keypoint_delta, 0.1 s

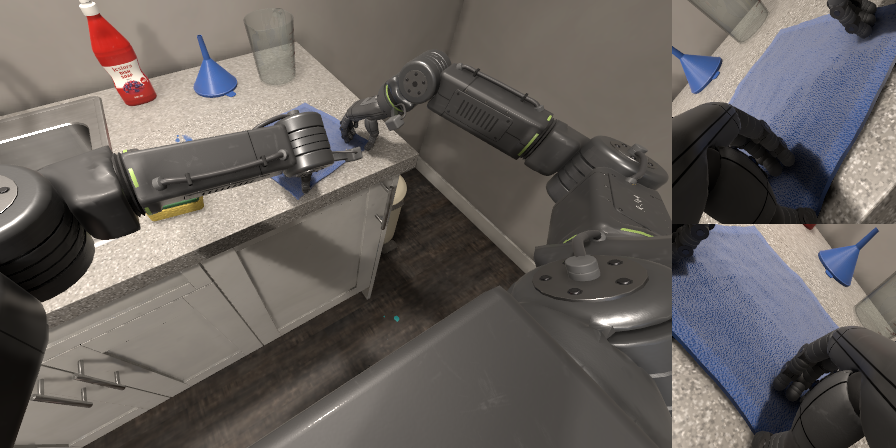R 48 427 528, -5 100 3, -85 -6 53, 34, tips 12 16 104, 18 63 105, 3 63 105, -10 64 102, -23 66 92. L -68 427 414, -2 100 5, 34 6 -94, 35, tips 12 -16 105, 18 -63 105, 3 -63 105, -10 -64 102, -23 -66 92. Camera 1352, 0 81 58, 100 0 0

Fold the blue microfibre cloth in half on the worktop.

R500504499504501498496500503t500500500i500500500m500500500r500500500 L501504499t501500500i500500500m500500500r500500500l500500500
